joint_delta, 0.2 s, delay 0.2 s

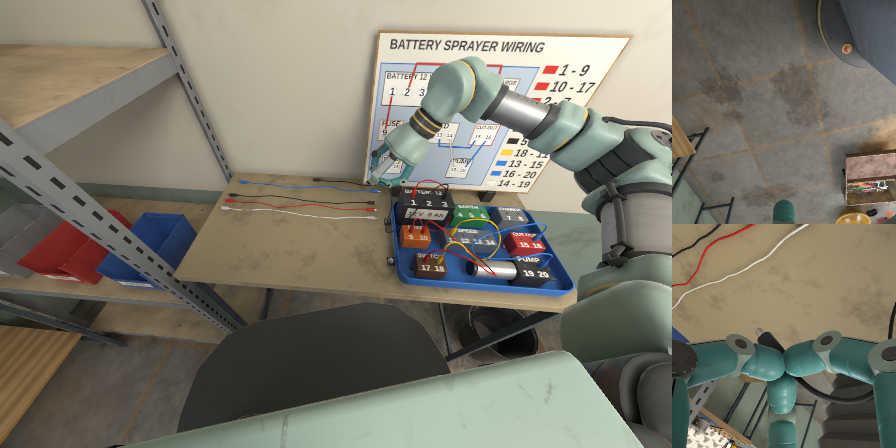R joints 90 52 -79 102 -99 91 11, 506 -181 176, 7 48 -88, -97 -17 -17, 2, tips 0 -8 130, 8 3 132, -9 4 132. L joints 167 79 -116 129 -121 165 -107, 220 383 326, 0 0 -100, 0 -100 0, 142, tips 0 82 147, 71 -41 147, -71 -41 147. Torso joints 351. Base. Head -10 50. Camera 100 -13 531, 63 -11 -77, -17 -99 0

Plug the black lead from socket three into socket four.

R567598485418502653711498t500501499i495498496m506498496 L499500501500500499501500 B500500500
